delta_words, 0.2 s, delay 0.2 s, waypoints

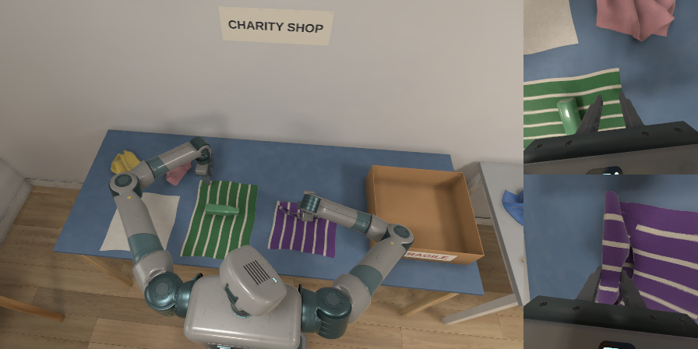R 182 1382 673, 4 93 37, -10 37 -92, 42. L -281 1342 820, 0 100 0, 11 0 99, 39. Base. Camera 2245, -1 85 53, 100 2 0

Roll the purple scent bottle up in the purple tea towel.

R right 1 away 1 tipaway 14 tipright 2 close 5 L right 0 B500500500
